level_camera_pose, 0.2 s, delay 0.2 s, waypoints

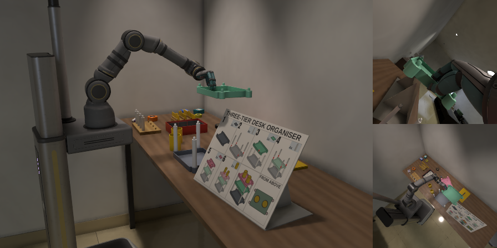R 107 263 1549, 23 73 -64, 25 -68 -69, 1, tips 13 32 104, 18 46 105, 3 46 105. Base. Camera 580, 0 26 97, 100 2 0
R527566637523573436525432431001t500500500i500500500m500500500 B500500500

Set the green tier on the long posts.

R527566637523573436525432431000t502509497i499492497m500494497 B487578487
